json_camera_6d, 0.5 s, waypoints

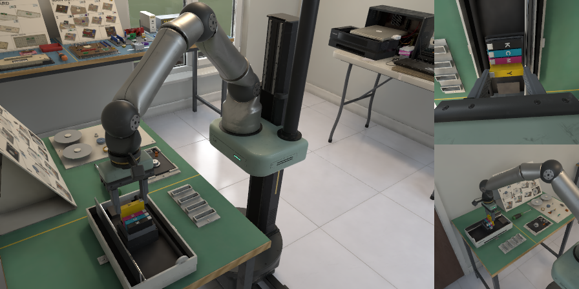R -205 138 839, -3 86 52, -82 27 -50, 56. Camera 677, 3 -85 -52
{"arm": {"position": [-0.205, 0.138, 0.839], "rotation": [0.569, 0.441, -0.693, -0.821, 0.272, -0.501], "gripper": 0.056}}

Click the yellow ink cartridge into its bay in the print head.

{"arm": {"position": [-0.205, 0.150, 0.846], "rotation": [0.571, 0.441, -0.693, -0.820, 0.271, -0.503], "gripper": 0.046}}
